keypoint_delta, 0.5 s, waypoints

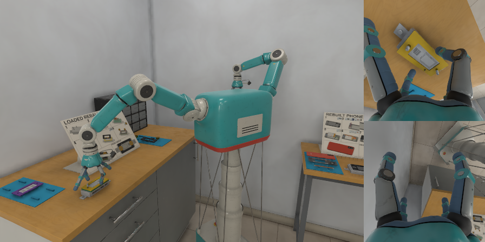R 417 273 1706, 0 100 0, -85 0 -53, 126, tips 0 -73 123, 72 0 123, 0 72 123, -72 0 123. L -387 492 868, 0 100 -1, 91 0 -42, 60, tips 0 37 123, 96 0 108, 0 -37 123, -96 0 109. Base. Camera 536, 0 26 97, 100 2 0

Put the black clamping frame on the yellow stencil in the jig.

R500500500i500500500 L500470500505500497496500501t500500500i500500500m500500500r501500500 B500500500
